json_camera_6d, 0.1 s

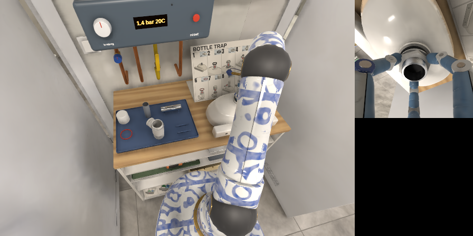R 317 -111 808, 1 62 79, 76 -52 40, 47, tips 0 -31 146, 27 17 146, -27 16 146. Base. Camera 714, 0 -61 -80
{"arm": {"position": [0.317, -0.111, 0.808], "rotation": [-0.650, -0.593, 0.474, 0.759, -0.517, 0.395], "gripper": 0.047, "thumb": [0.000, -0.031, 0.146], "index": [0.027, 0.017, 0.146], "middle": [-0.027, 0.016, 0.146]}, "base": [0.000, 0.000, 0.000]}

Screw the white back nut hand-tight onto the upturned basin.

{"arm": {"position": [0.316, -0.112, 0.808], "rotation": [-0.243, -0.763, 0.599, 0.970, -0.200, 0.139], "gripper": 0.032, "thumb": [0.000, -0.009, 0.137], "index": [0.001, 0.001, 0.133], "middle": [-0.001, 0.001, 0.133]}, "base": [0.000, 0.000, 0.000]}
